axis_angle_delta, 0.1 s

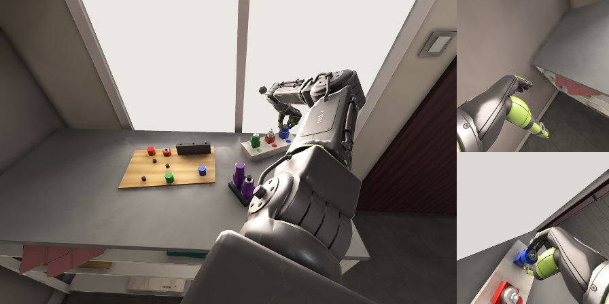R 157 -843 94, -2 -3 -100, -53 -84 4, 31, tips 15 23 124, 24 69 126, 6 69 126, -10 43 56, -22 42 51. L 580 111 231, 0 0 -100, -100 0 0, 96, tips 15 12 123, 21 -106 124, 4 -106 125, -13 -107 122, -28 -104 102. Base. Head -63 41. Camera 60 -78 575, 35 -67 -66, -89 -46 0

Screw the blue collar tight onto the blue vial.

right position: 0.1 0.0 0.0; rotation: 0.03 0.02 1.00 2.5; gripper: 3.7; thumb: -0.1 -0.4 0.0; index: 0.0 0.4 0.0; middle: 0.0 0.4 0.0; ring: 0.0 -0.1 0.0; little: 0.0 -0.1 0.1
left position: 0.0 0.0 0.0
head: 0.1 0.0
